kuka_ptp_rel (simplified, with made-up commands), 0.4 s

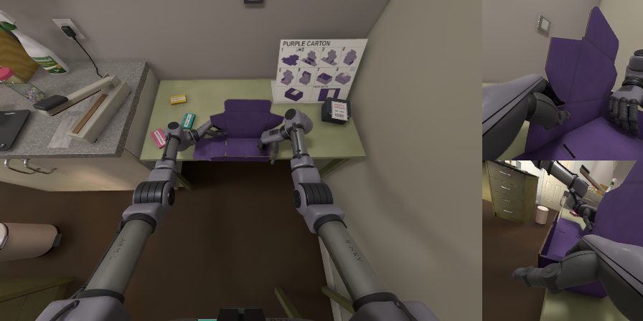R joints 47 -2 46 44 -96 -68, 581 -114 799, -26 16 -95, 21 97 10, 26, tips 78 6 107, 20 46 120, 5 46 121, -11 50 119, -30 55 110. L joints 48 5 30 89 -63 -48, 675 77 837, -3 -87 -50, -87 26 -41, 0, tips 18 -43 124, 21 -58 125, 5 -50 124, -11 -46 119, -29 -52 109. Torso joints 421. Base. Head 0 66. Camera 220 0 1511, 41 0 -91, 0 -100 0

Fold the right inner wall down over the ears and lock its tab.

R: PTP_REL {A1 -8.23, A2 0.06, A3 15.70, A4 0.36, A5 -0.99, A6 5.11}
R: GRIP(23.7)
R: SET_ring({ring_x -0.2, ring_y -1.8, ring_z -0.2})
L: PTP_REL {A1 -0.63, A2 -0.04, A3 0.72, A4 0.81, A5 0.38, A6 -1.03}
